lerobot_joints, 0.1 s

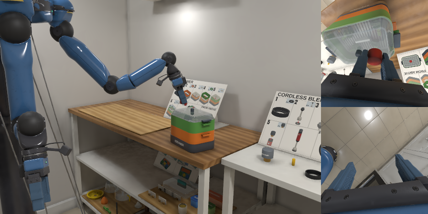R joints 57 -7 118 0 -92 105, 288 -535 84, 19 -29 -94, 27 -90 33, 94. L joints -1 37 84 -3 -101 9, 694 217 228, 34 5 -94, -15 99 0, 33. Torso joints 790. Base. Camera 670 -1253 530, -6 97 -22, 100 6 0
{"right_j1.pos": 57.2, "right_j2.pos": -6.5, "right_j3.pos": 118.4, "right_j4.pos": 0.4, "right_j5.pos": -91.6, "right_j6.pos": 105.1, "right_grip.pos": 100, "left_j1.pos": -1.0, "left_j2.pos": 36.7, "left_j3.pos": 84.4, "left_j4.pos": -3.3, "left_j5.pos": -101.1, "left_j6.pos": 8.7, "left_grip.pos": 35, "t1.pos": 790.1, "forward.pos": 0.0, "left.pos": 0.0, "turn_left.pos": 0.0}

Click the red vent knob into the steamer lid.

{"right_j1.pos": 57.2, "right_j2.pos": -6.6, "right_j3.pos": 118.5, "right_j4.pos": 0.4, "right_j5.pos": -91.7, "right_j6.pos": 105.1, "right_grip.pos": 100, "left_j1.pos": -3.3, "left_j2.pos": 41.5, "left_j3.pos": 75.7, "left_j4.pos": -2.9, "left_j5.pos": -96.4, "left_j6.pos": 7.9, "left_grip.pos": 0, "t1.pos": 790.1, "forward.pos": -0.1, "left.pos": -0.1, "turn_left.pos": 0.0}
